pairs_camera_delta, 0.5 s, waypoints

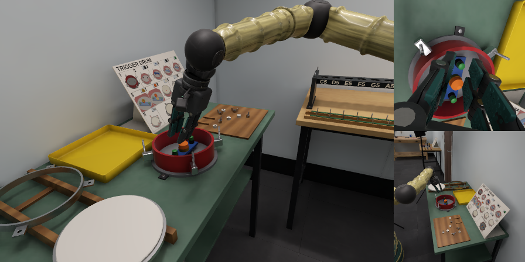R -45 1 653, -27 76 59, -78 -53 33, 22. Base. Camera 417, -6 -90 -44

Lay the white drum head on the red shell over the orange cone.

position x=+13 y=+103 z=-172 rotation rx=+18.0 ry=-15.7 rz=+24.7 | base forward=+0 left=+0 turn_left=+0.0
